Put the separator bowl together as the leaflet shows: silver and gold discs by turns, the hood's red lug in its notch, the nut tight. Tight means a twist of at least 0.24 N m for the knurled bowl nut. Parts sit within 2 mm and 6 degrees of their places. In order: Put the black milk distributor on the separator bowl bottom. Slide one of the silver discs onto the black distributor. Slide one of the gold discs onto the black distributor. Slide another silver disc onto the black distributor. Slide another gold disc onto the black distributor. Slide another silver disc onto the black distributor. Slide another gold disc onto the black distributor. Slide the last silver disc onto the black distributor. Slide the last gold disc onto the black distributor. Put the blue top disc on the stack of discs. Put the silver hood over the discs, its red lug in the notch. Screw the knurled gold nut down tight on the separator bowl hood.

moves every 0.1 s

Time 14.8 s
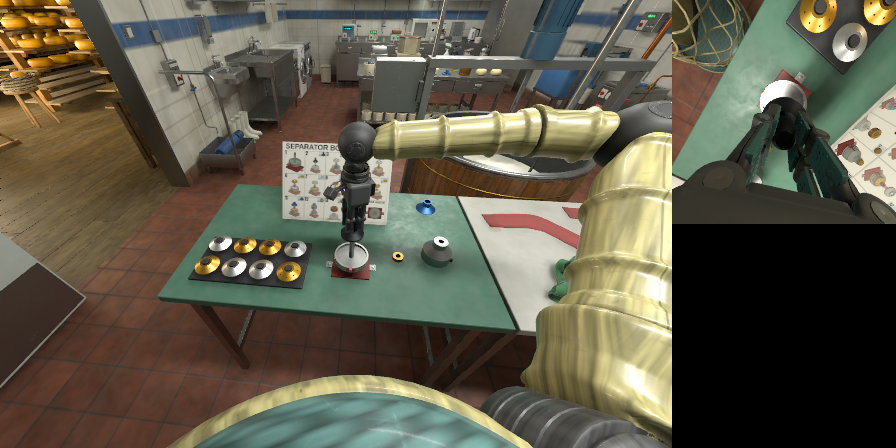C543 R507615372500600500475500597022e624545345 E484542

hold
hold
hold
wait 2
R499500500
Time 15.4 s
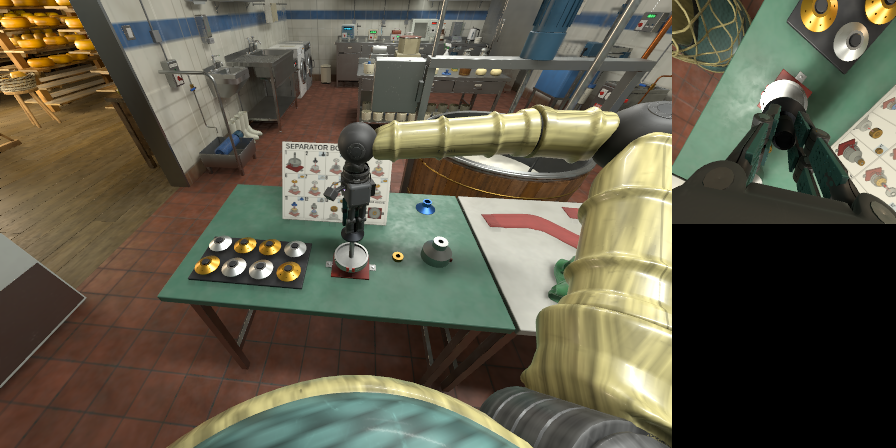C543 R508615372500600500475500597022e624545345 E484542

R499502500
R499504500
R500504499
R500504499
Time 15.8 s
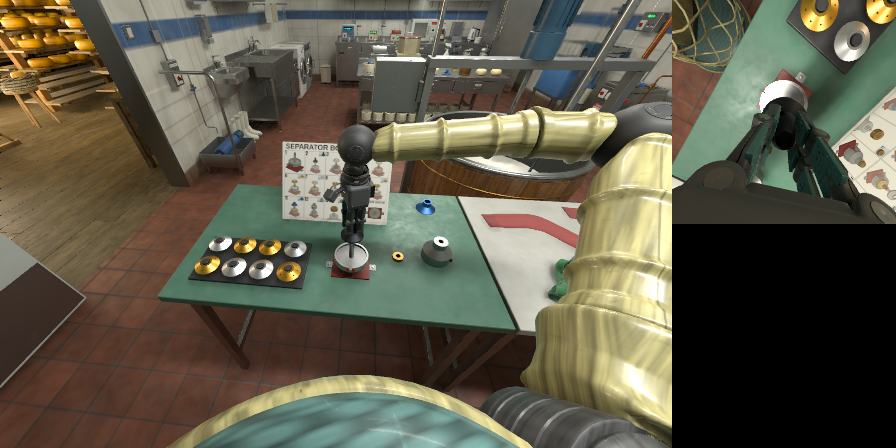C543 R507617372500600500475500597022e623546345 E484542

R500504500
R499503500
hold
hold
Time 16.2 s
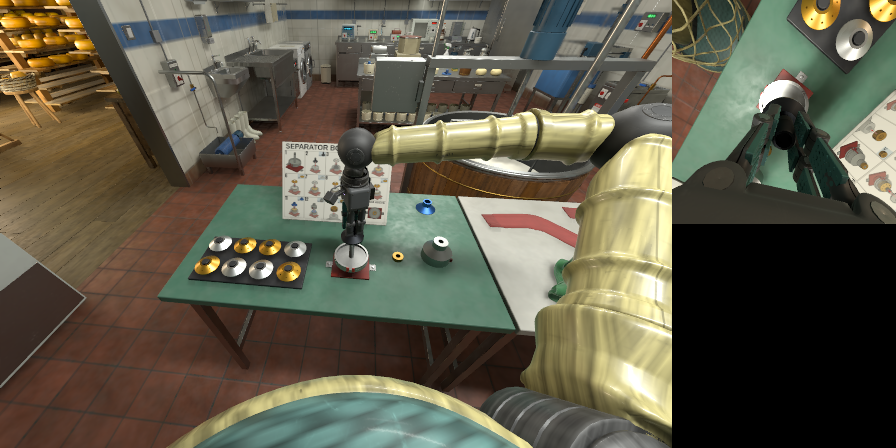C543 R507618372500600500475500597022e623546345 E484542

hold
R499507499
R499516499e501510503
R500525500
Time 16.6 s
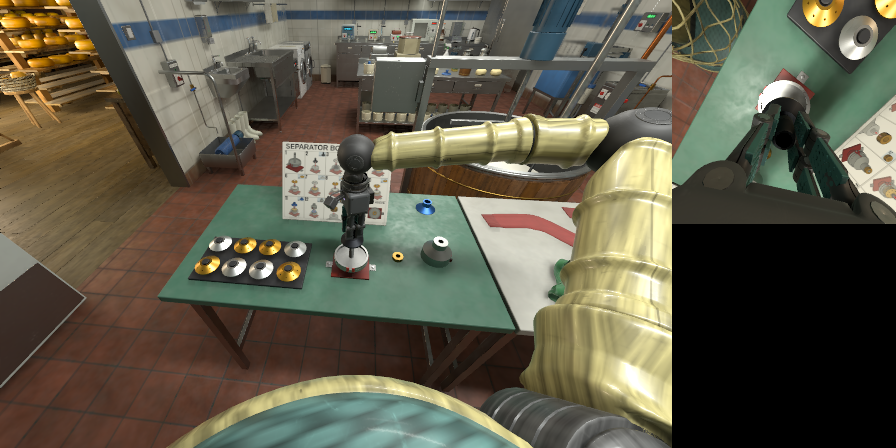C543 R508623372500600500475500597022e623548346 E484542

R499532500
R499534499
R499531499
R499524499
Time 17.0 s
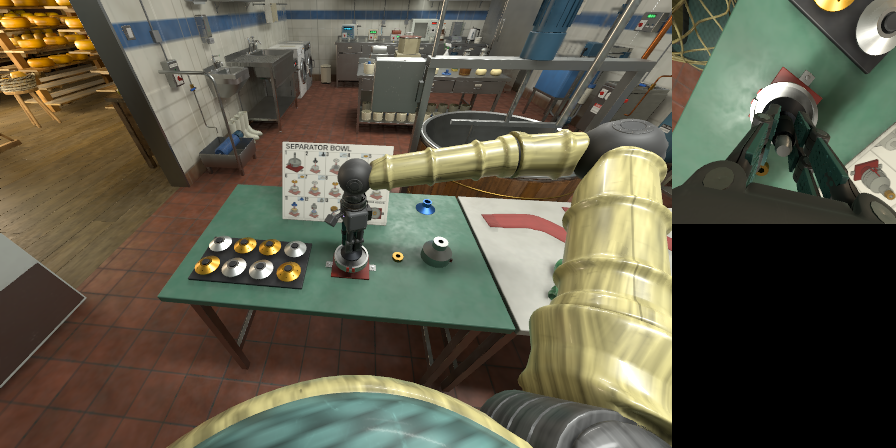C543 R508638372500600500475500597022e622553348 E484542

R499516499500500500524
R499507499
hold
hold
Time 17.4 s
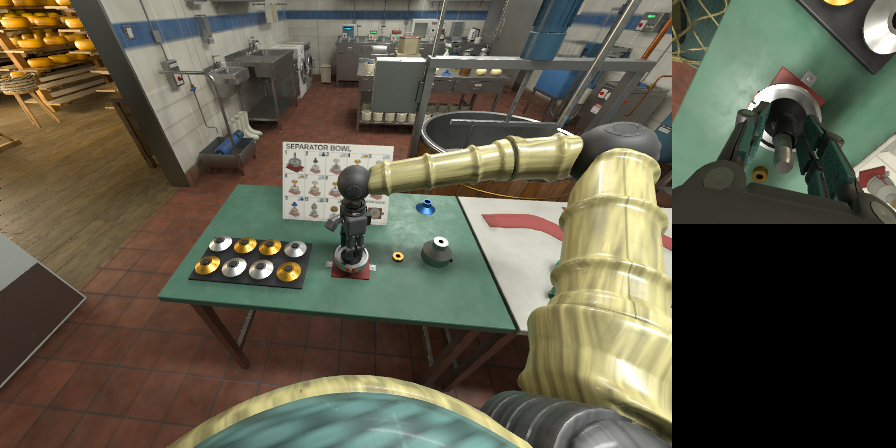C543 R507641372500600500475500597046e621555349 E484542

R500500500
hold
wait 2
R500491500501501500500
R499481500501503500538e503496497
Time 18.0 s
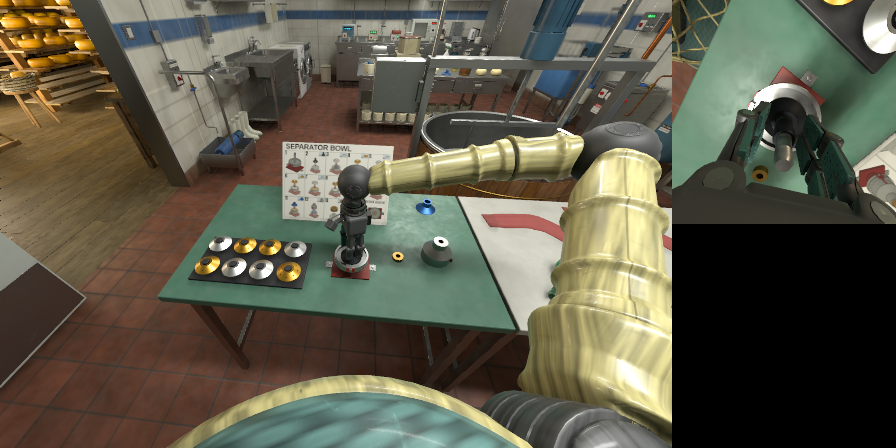C543 R508639372500600500475500597046e622554349 E484542

R497468500500505500500
R493460502500506500500
R482466505500506500500
R472481507500506500500
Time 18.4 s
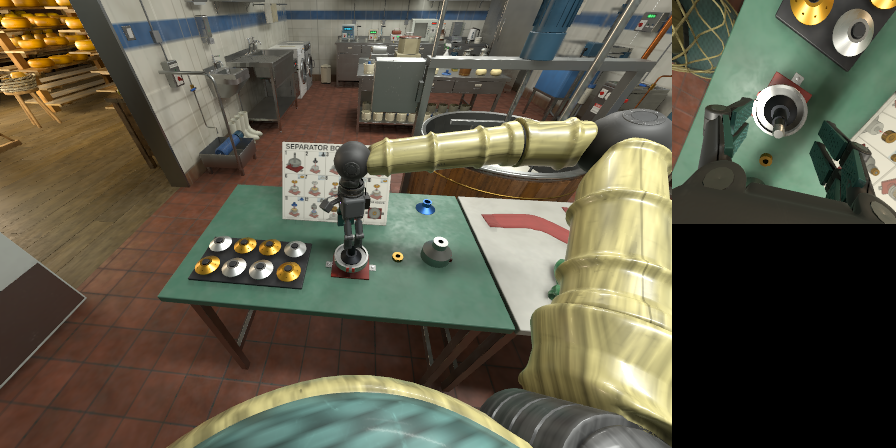C543 R504625373500600500484499599084e619548349 E484542

R465499511500506500500
R462513512499506500500
R459521512500506500500e458505524
R456524513501506500500e455508524
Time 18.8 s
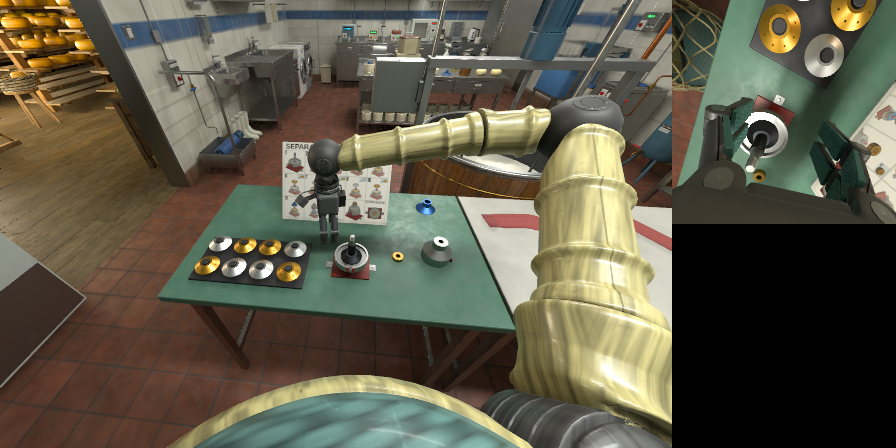C543 R487628378500600500493500600084e603546358 E484542

R455525513500507500500
R455525513500508500500
R457526512501507501500
R461526511501507501500
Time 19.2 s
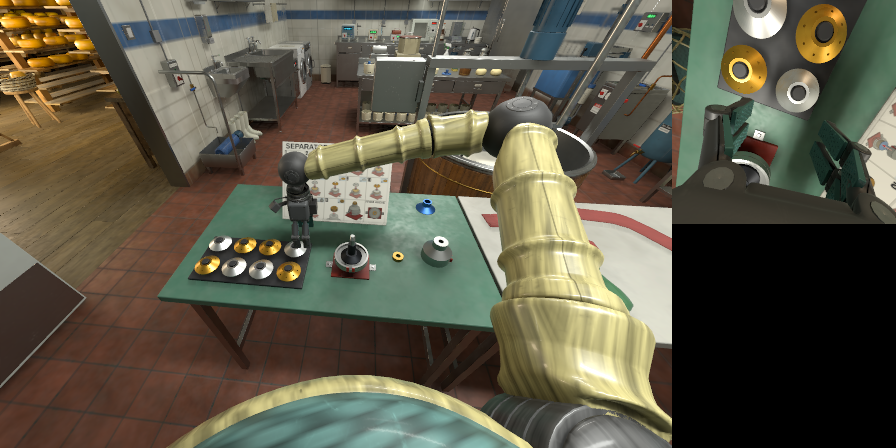C543 R468639385501600500504500600084e582550367 E484542

R473523507501505501500
R486517504501503501500
R495509501
R499503500
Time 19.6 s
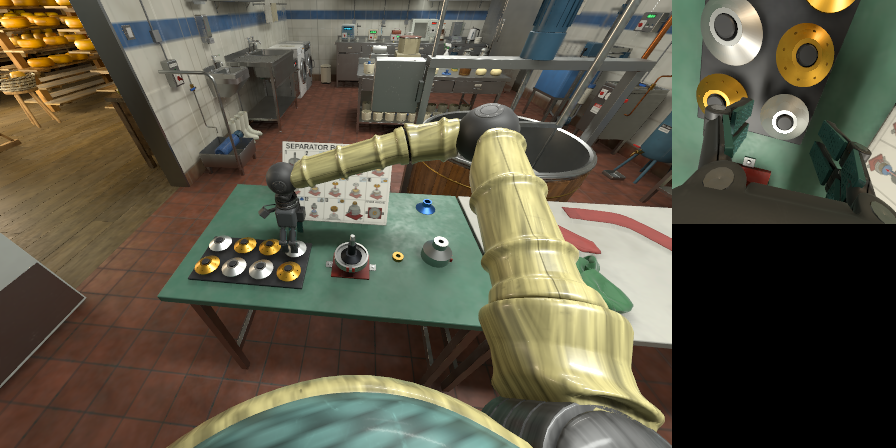C543 R460646387500600500509500600084e573553370 E484542

R500501500500500500500
hold
R501500500
hold
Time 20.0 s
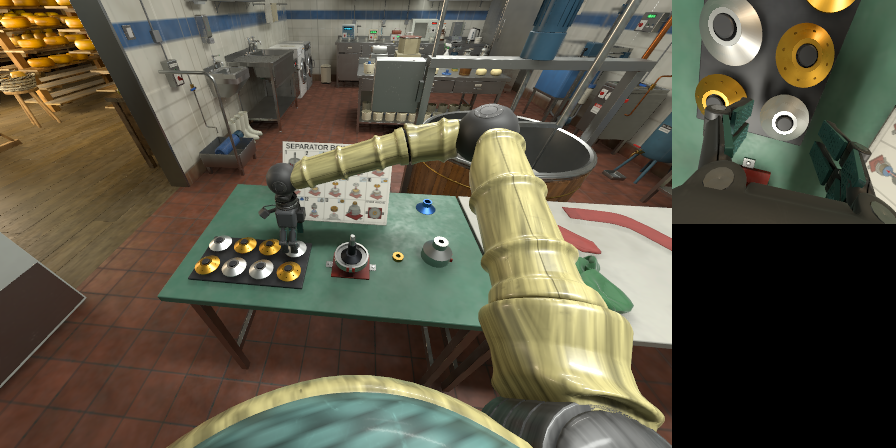C543 R460646387500600500510500600084e573553370 E484542

hold
hold
R500507500
R501514501
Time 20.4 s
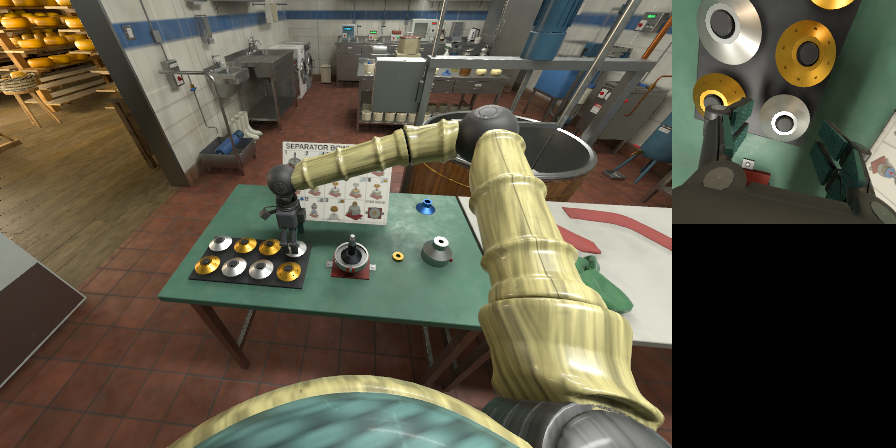C543 R460649387500600500509500600084e573554371 E484542

R501520501e499514503
R501521500
R500514500
R500507500500500500484
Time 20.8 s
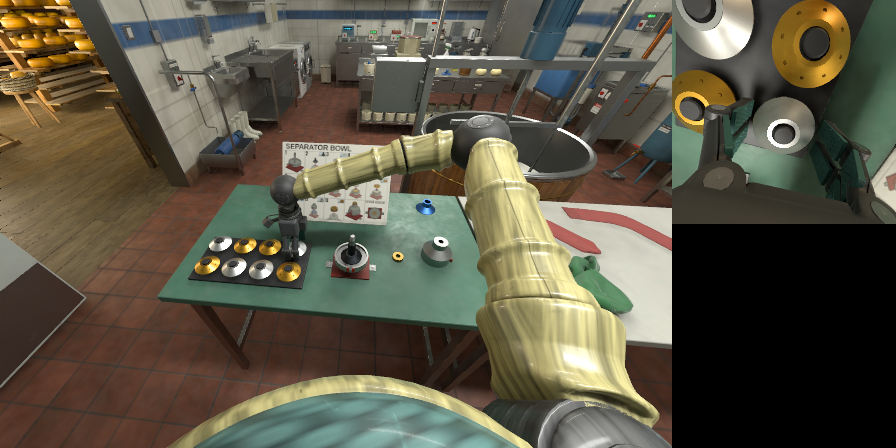C543 R461656387500600500510500600084e573559372 E484542

hold
R500499499
hold
hold
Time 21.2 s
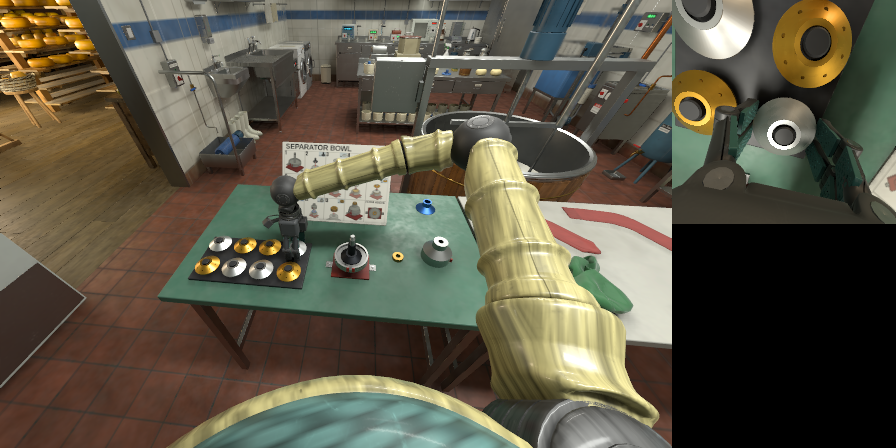C543 R461656387500600500509500600073e573559372 E484542

R499499500500500500492
hold
R500500500
hold
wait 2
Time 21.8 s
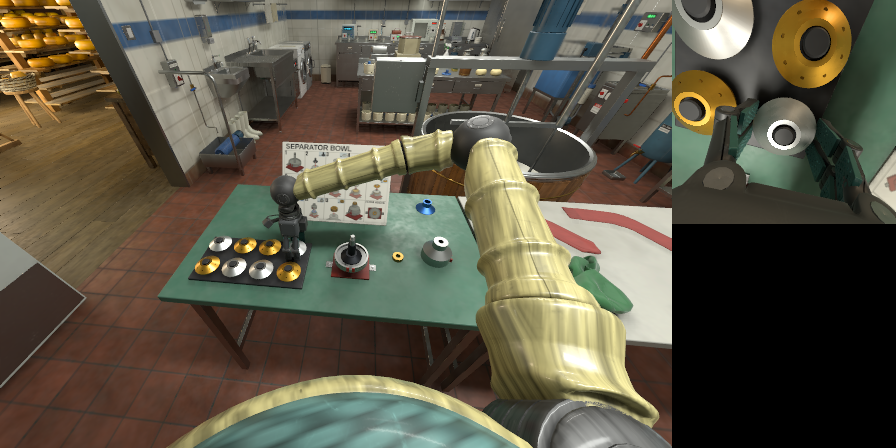C543 R461656387500600500509500600073e573559372 E484542

R500491500
R502482499
R512474496
R524470492
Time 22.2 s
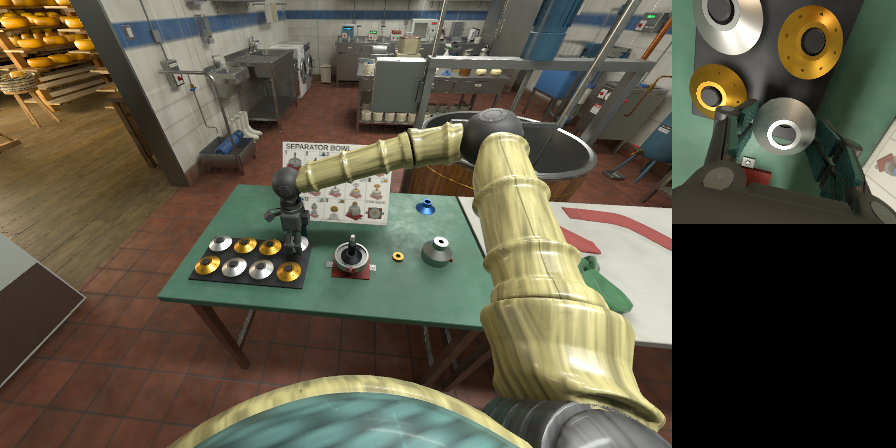C543 R465648386500600500509500600073e576555370 E484542

R535468489500500500500
R541469488
R542470487e545489481
R541471487e543493480
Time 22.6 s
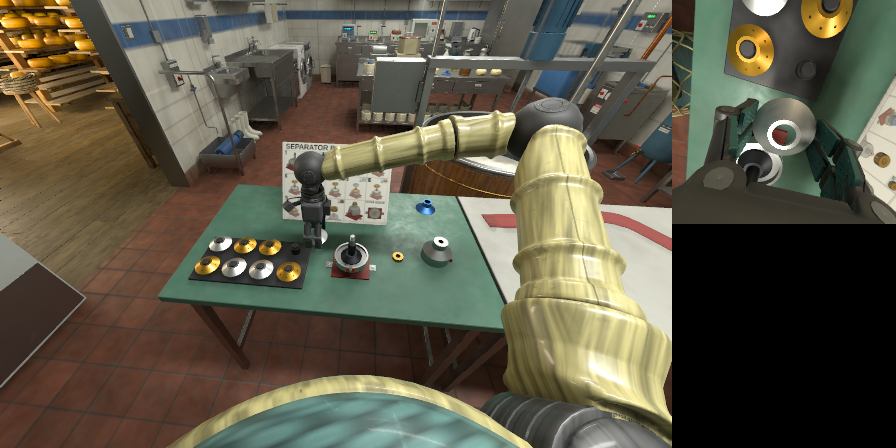C543 R482634381499600501509499600073e595549363 E484542

R543472487
R545474487
R545482486
R542493486
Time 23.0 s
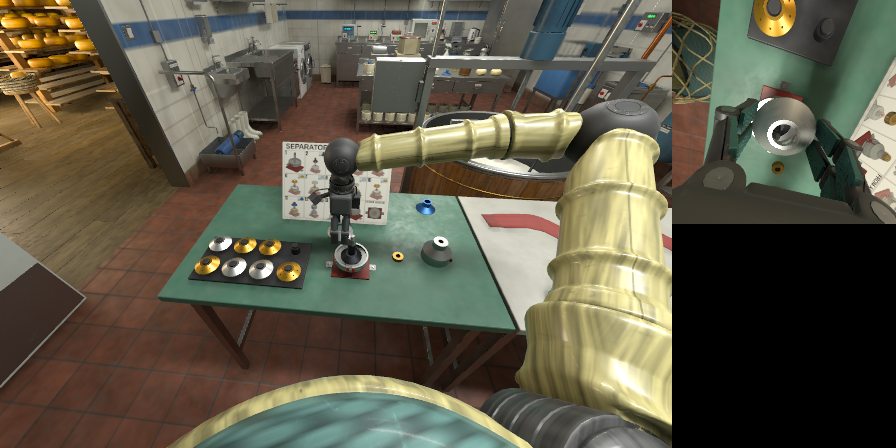C543 R501625374499600501509499600073e615546351 E484542

R529505491
R515511496
R504509498
R500503499
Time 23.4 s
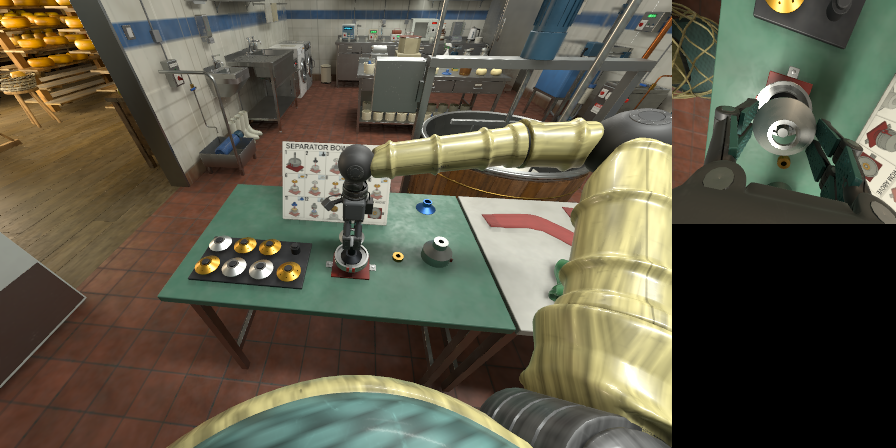C543 R508628372500600500509500600073e623548346 E484542

hold
hold
hold
hold
hold
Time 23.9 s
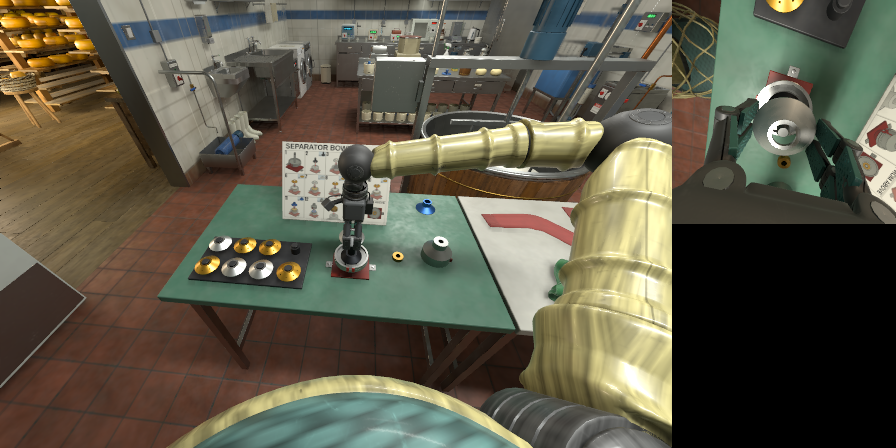C543 R508628373500600500509500600073e623548347 E484542

R500508499
R501516500
R502522500
R501524499e499513504
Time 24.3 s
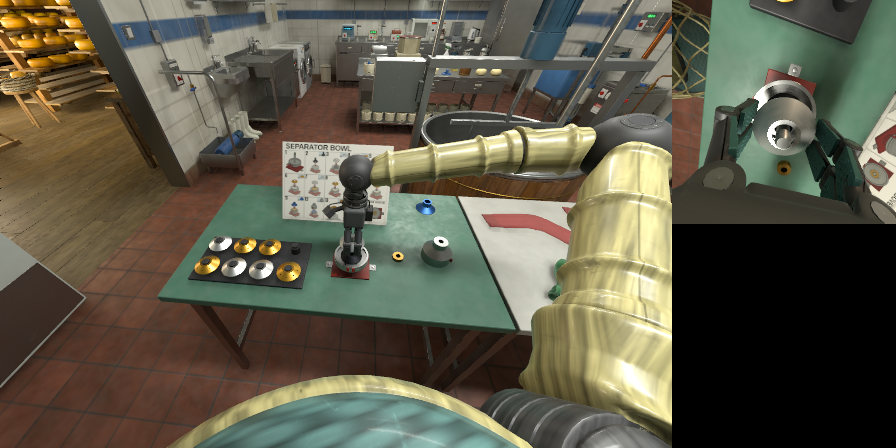C543 R508636373500600500509500600073e622551347 E484542

R500522499
R499519500
R499518499
R500516499500500500511
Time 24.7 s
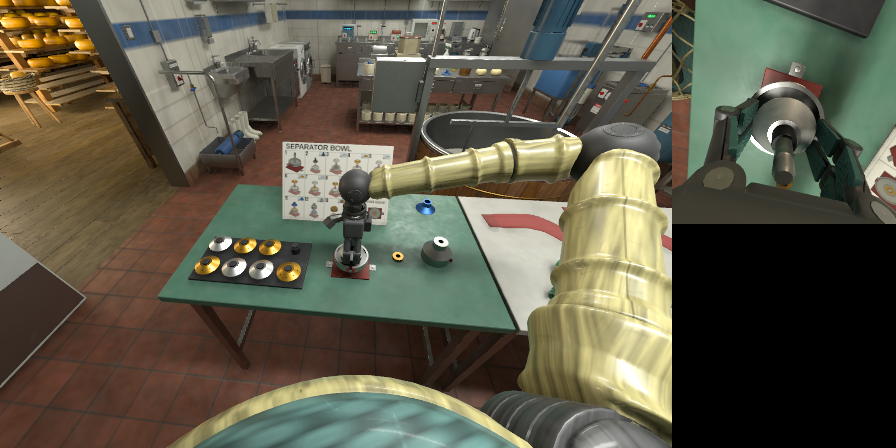C543 R508644372500600500509500600073e622555349 E484542

R500510500
R500503500
hold
hold
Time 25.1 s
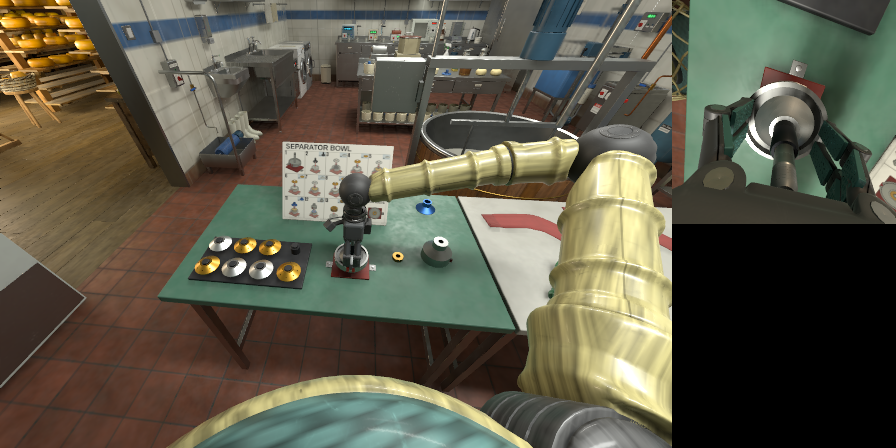C543 R508646372500600500510500600084e621556350 E484542

hold
hold
R499491500
R499483500
R498477499
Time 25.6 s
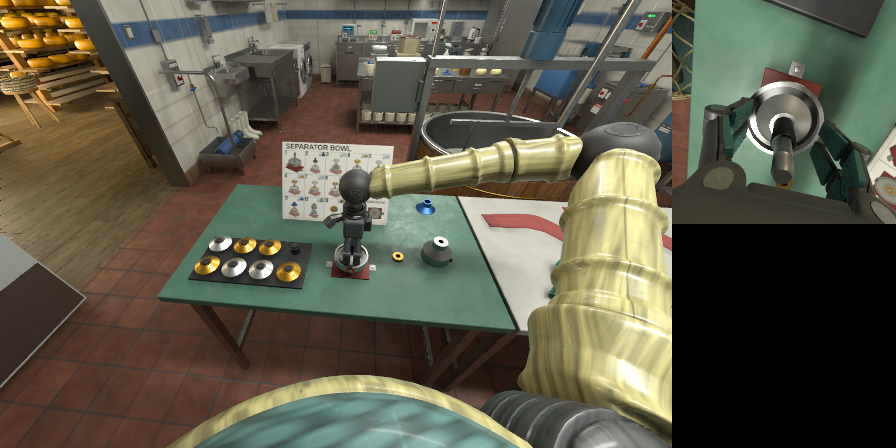C543 R508642372500600500510500600084e622554349 E484542

R496475499
R488480498e491492504
R477490496e482493511
R466498493e470494518
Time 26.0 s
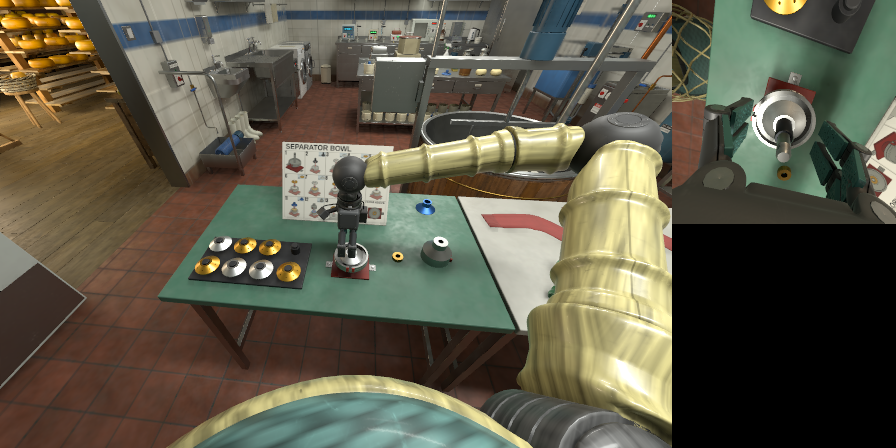C543 R503634372500600500509500600084e618550351 E484542

R459503492e462495522
R454507491e455496524
R452510491e452498523
R451511490e450499521
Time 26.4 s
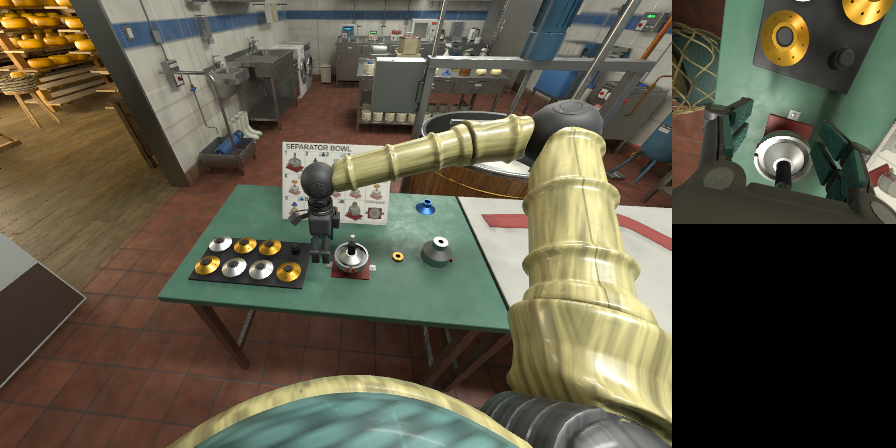C543 R483637368500600500510500600084e599548361 E484542

R451512490e450503520
R452512491
R456513492
R470514493
